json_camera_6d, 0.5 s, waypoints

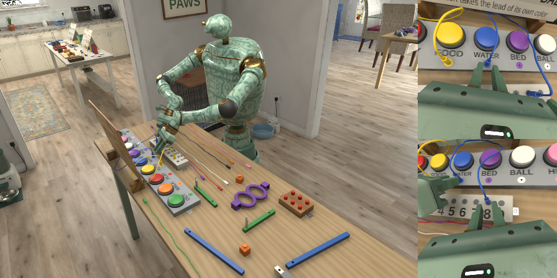R -278 -20 1582, -40 91 -9, -77 -28 58, 21. L -275 60 1470, -59 80 13, -42 -44 79, 21. Base. Camera 836, -6 -86 -50
{"right": {"position": [-0.278, -0.020, 1.582], "rotation": [-0.499, -0.304, -0.812, -0.767, -0.282, 0.577], "gripper": 0.021}, "left": {"position": [-0.275, 0.060, 1.470], "rotation": [-0.690, -0.410, -0.596, -0.424, -0.439, 0.792], "gripper": 0.021}, "base": [0.000, 0.000, 0.000]}

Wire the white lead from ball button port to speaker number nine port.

{"right": {"position": [-0.267, -0.085, 1.587], "rotation": [-0.421, -0.121, -0.899, -0.843, -0.313, 0.437], "gripper": 0.022}, "left": {"position": [-0.217, 0.016, 1.430], "rotation": [-0.829, -0.360, -0.429, -0.297, -0.367, 0.882], "gripper": 0.022}, "base": [0.000, 0.000, 0.000]}
